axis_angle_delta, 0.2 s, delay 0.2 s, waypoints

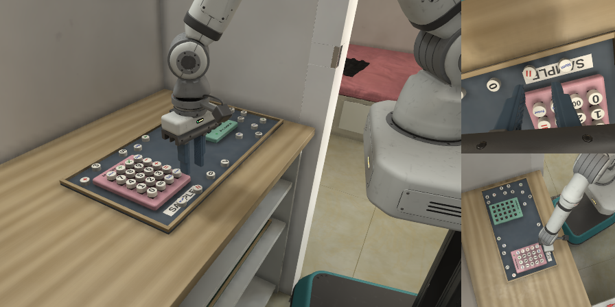R 513 185 84, -1 -1 -100, 40 92 -1, 30. Base. Camera 278 765 482, 22 -83 -51, -96 -28 4

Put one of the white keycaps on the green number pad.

position: 0.7 3.3 -2.6; rotation: 0.09 -0.07 -0.99 4.0
base: 0.0 0.0 0.0
